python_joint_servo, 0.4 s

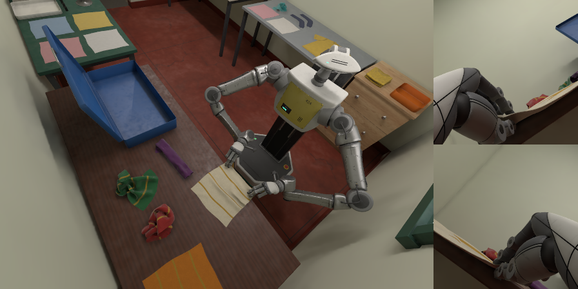R joints 60 39 -106 113 -46 -91 119, 589 -33 789, 83 17 -53, 52 11 85, 0, tips 17 44 136, 26 55 136, 7 55 137, -11 46 60. L joints 38 62 -80 109 -70 -55 133, 612 169 788, 81 -30 -50, -47 17 -87, 0, tips 18 -46 132, 25 -60 135, 7 -58 134, -11 -47 60. Torso joints 578. Base. Camera 1072 199 1776, -44 -32 -84, -74 66 14
right.servo_j([1.045, 0.688, -1.857, 1.971, -0.800, -1.592, 2.081])
right.gripper.move(0.000)
right.move_thumb(0.017, 0.044, 0.136)
right.move_index(0.026, 0.055, 0.136)
right.move_middle(0.007, 0.055, 0.137)
right.move_ring(-0.011, 0.046, 0.060)
left.servo_j([0.665, 1.082, -1.390, 1.899, -1.218, -0.953, 2.329])
left.gripper.move(0.000)
left.move_thumb(0.018, -0.046, 0.132)
left.move_index(0.025, -0.060, 0.135)
left.move_middle(0.007, -0.058, 0.134)
left.move_ring(-0.011, -0.047, 0.060)
torso.move(0.578)
base.move(0.000, 0.000, 0.000)

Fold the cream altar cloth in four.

right.servo_j([1.061, 0.696, -1.837, 2.020, -0.761, -1.610, 2.043])
right.move_thumb(0.019, 0.061, 0.130)
right.move_index(0.024, 0.048, 0.134)
right.move_middle(0.006, 0.046, 0.133)
right.move_ring(-0.011, 0.045, 0.061)
left.servo_j([0.697, 1.117, -1.402, 1.970, -1.126, -0.956, 2.252])
left.move_thumb(0.018, -0.052, 0.131)
left.move_index(0.025, -0.056, 0.134)
left.move_middle(0.006, -0.057, 0.133)
